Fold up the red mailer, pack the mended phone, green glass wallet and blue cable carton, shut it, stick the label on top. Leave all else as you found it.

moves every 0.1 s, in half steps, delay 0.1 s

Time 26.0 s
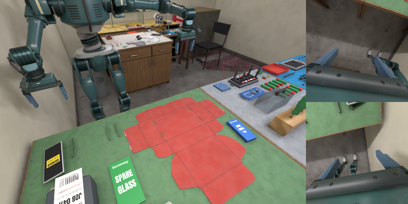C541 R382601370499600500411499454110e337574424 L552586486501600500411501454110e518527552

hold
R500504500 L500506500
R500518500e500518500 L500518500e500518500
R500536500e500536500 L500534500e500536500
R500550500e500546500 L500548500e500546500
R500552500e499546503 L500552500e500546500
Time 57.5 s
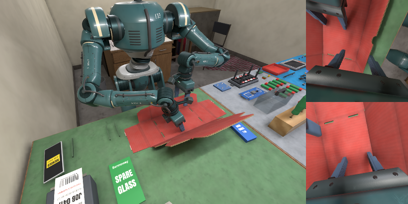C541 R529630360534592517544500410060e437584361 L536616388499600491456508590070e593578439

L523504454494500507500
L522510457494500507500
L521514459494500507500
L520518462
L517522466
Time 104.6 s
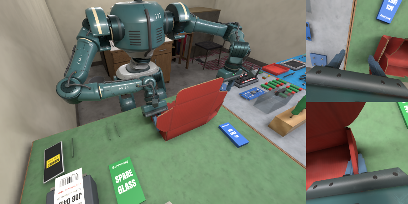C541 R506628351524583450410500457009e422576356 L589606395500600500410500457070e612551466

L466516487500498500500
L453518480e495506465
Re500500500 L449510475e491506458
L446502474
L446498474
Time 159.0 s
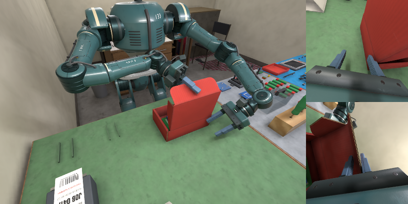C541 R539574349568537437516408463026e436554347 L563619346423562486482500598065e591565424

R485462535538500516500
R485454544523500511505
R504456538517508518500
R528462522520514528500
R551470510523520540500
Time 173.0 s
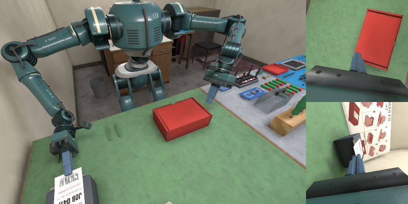C541 R433612294543522412510403480001e369551382 L559597363472588462452522585000e606541451

R498500501
R500486500
R500468500
R500456500
R500450504
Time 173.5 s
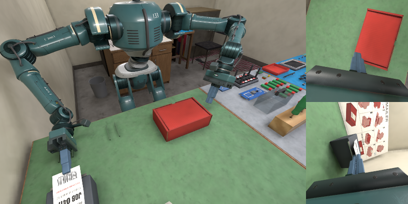C541 R433607294542523412510403480000e367549383 L559597363472588462452522585000e606541451

R501444506
R507448515
R521458526
R542474538
R559486548
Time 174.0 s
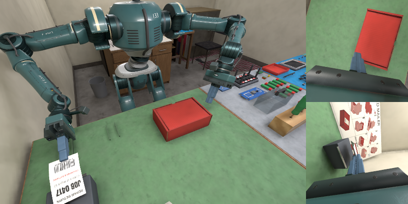C541 R436594299542523412510403480000e363544388 L559596363472588462452522585000e606541451

R573496554
R578502559
R580504560
R579504561500502500500e534522458
R579502561
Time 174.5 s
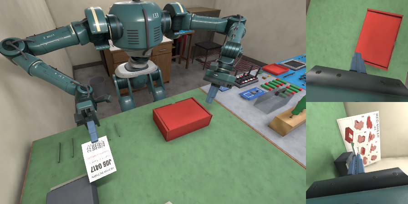C541 R455594313542523412510403479000e367548383 L559597363472588462452522585000e606540451

R580500560
R580504560
R580504560
R579502561
R579502561500502500500e583548455
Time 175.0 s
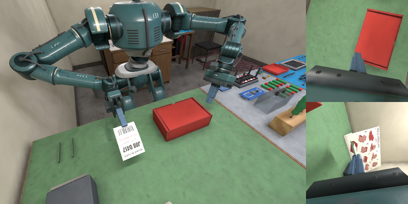C541 R474594328541523412510403479000e381557371 L559597363472588462452522585000e606540451

R578502559e593548459
R580502560e599550467
R580502558e603552479
R580502560e609550487
R579502561500502500500e608548496
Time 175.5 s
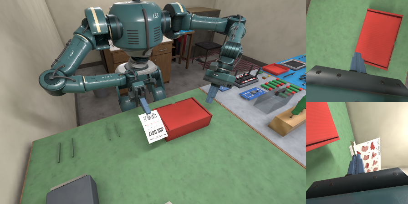C541 R496595346540523411510403479000e405570362 L559596363472588462452522585000e606541451

R579502561e610544504
R579502561e609540511
R579502561e606534519
R578502559e603528527
R572502557e591528535
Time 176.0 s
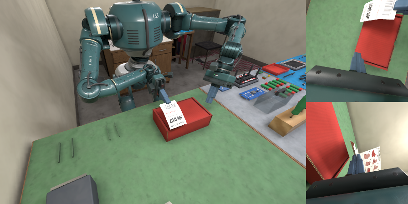C541 R517596362539523411510403479000e433581364 L559596363472588462452522585000e606541451

R558502544500500500500e563532537
R533500524e531526530
R512500508e509516516
R501500502499500498500
hold
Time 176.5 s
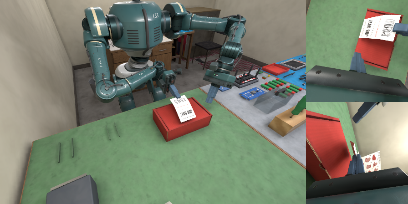C541 R527596370539523411510403479000e447588372 L559597363472588462452522585000e606541451

R501500502500500500500
hold
hold
R496518506e491516513 L456506481512502492500
R494536511e482534528 L414510462523504483500
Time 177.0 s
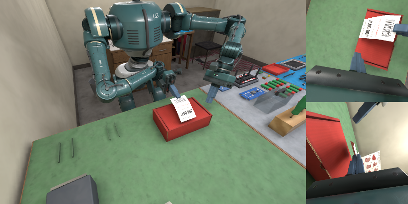C541 R527596370539523411509403479000e448588372 L559597363472588463452521585000e606541451

R492542512e478542534 L396514456528506480500
R492536510e478538534 L413516463525504482500
R496530511503500501500e482530528 L441524477516504488500
R497528508e487522524 L462532484510502493500
R498526505503500503500e488520521 L483542492
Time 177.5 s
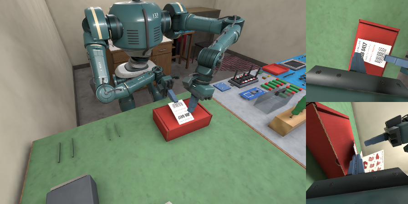C541 R526606373539524411510403478000e443597380 L538602353484597483458509590000e589538425

R496524506e489516518 L494544496
R498514505503500501500e492510512 L500540500
R499506503 L500530500
L500524500
L500518500
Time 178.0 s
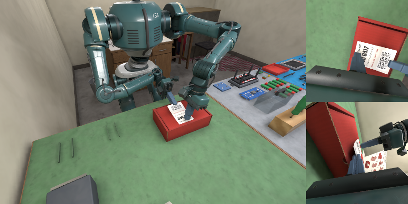C541 R525610374538526411511403476000e440600384 L536611352484597484458508590000e586542422

L500510500
L500508500
hold
hold
R501498502500500500514
R499494503500498500500
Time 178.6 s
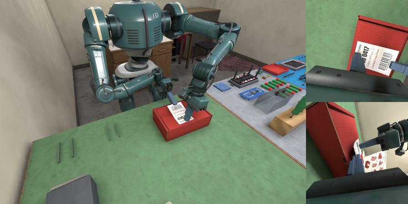C541 R525610374538526411511403476000e440600384 L536613352484597484458508590000e586543422

R494492511503490497500
R489492523506480495500
R482496533509466491500
R476500540511456491500
R473504541511454491500
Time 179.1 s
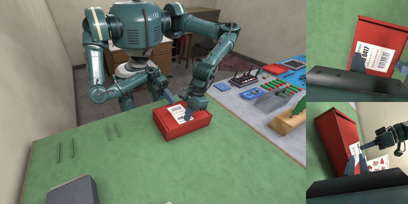C541 R522608379555528421511404474014e433599381 L536613352484597484458508590000e586543422

R474508539511456491500e417462468
R479522527513468494500
R488536512512480497500
R495544503509488500500
R497542495507494501500 L499508503
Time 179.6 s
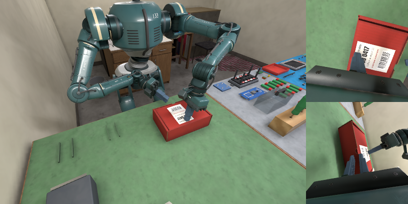C541 R517614387577531444514406467014e414592375 L536613352484597484458508590000e586544422

R502528486 L493508514502502499500
R507512481 L489508529
R505502487 L484510541504500500500
L483510543505500502500
R502500495500500500500 L483510543
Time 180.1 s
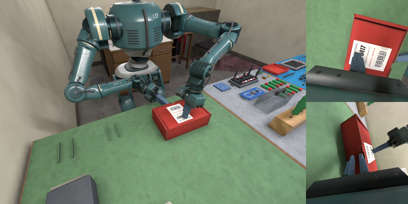C541 R517619384578533446515407465014e412591374 L534613357485598484458508591000e588543423

L483510543505502502500
R503500497 L483510543506502504500e509500509
L483510543e509498509
L483510543507500501500
L482512541507500501500
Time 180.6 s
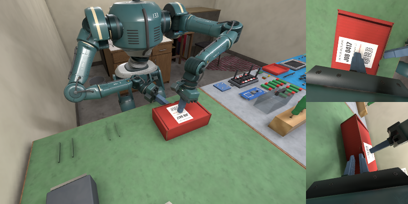C541 R517619384578533446515407465014e411591374 L530613366483598486459506591000e590543426

L482512541
L484512541506502504500
L488510532
hold
L498510510504500500500
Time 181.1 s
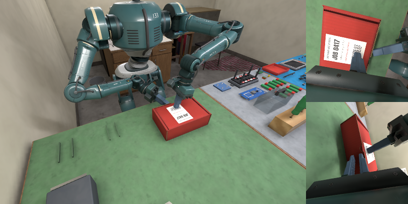C541 R517619384578533446515407465014e411591374 L527613374482598488460504591000e592543428

hold
R500498500500500500540 L500506504
R484496509500496500540 L503482503
R466488518501494497540 L511456499503500501540
R443482511505488496533e432458492 L533440491498500501540
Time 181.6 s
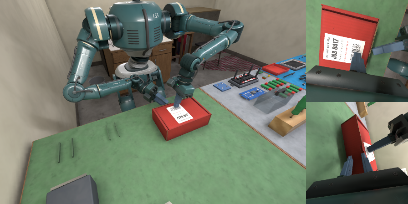C541 R515618385579533448516407466032e410591374 L527611374482598489460503591000e592542428

R431476494506482495500 L555446490496500502540
R425472482506480495500 L573452491495498503540e532474545
R425472482508480494500 L582456491496498502539
R425472482507482492500 L584458492496500502500
R430474482506482493500 L585458489495500503500
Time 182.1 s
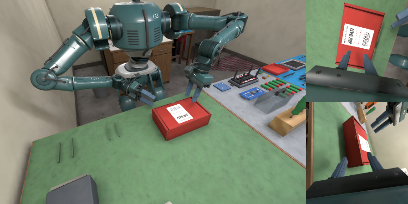C541 R497611383587531463517409462060e386574374 L544597372481597486459505591043e599536437

R456484490505488496500 L585458489495498503500
L579462490496498500500
L550476494
L519492498
L502500499500500500500
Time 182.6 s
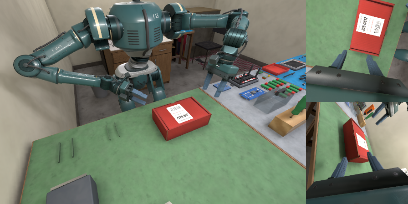C541 R490608381590530470517409461060e373562380 L562589370480596482458508590060e604534448

hold
hold
hold
hold
hold
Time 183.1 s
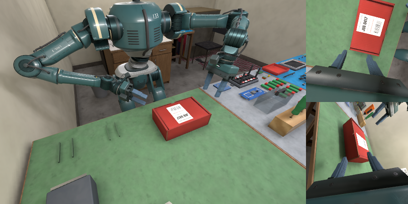C541 R490608381590530469517409461060e374562380 L562589370480596482458508590060e604534448

hold
hold
hold
hold
hold
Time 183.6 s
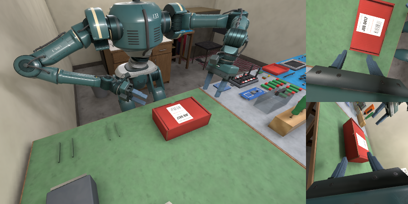C541 R490609381590530469517409461060e374562380 L562589370480596482458508590060e604534448

done
